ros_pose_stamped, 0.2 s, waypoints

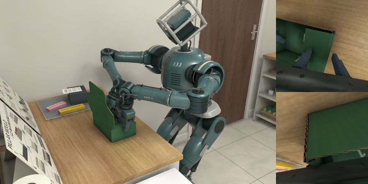R 502 -96 23, 57 1 -82, -1 100 0, 9. L 478 104 74, 0 -29 -96, 0 96 -29, 57. Base. Camera 979 1085 709, -47 -79 -39, -85 52 -1
right_pose: {position: {x: 0.5020, y: -0.0959, z: 0.0233}, orientation: {x: -0.004, y: 0.955, z: 0.002, w: 0.296}}
right_gripper: {position: 0.0090}
left_pose: {position: {x: 0.4778, y: 0.1042, z: 0.0741}, orientation: {x: -0.003, y: -0.990, z: 0.144, w: 0.002}}
left_gripper: {position: 0.0574}
base: {forward: 0.0000, left: 0.0000, turn_left: 0.000}

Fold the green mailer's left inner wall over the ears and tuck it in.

right_pose: {position: {x: 0.5045, y: -0.0980, z: 0.0140}, orientation: {x: -0.005, y: 0.951, z: -0.001, w: 0.309}}
right_gripper: {position: 0.0000}
left_pose: {position: {x: 0.4808, y: 0.1004, z: 0.0594}, orientation: {x: 0.000, y: -0.997, z: 0.080, w: -0.013}}
left_gripper: {position: 0.0484}
base: {forward: 0.0004, left: -0.0001, turn_left: 0.000}
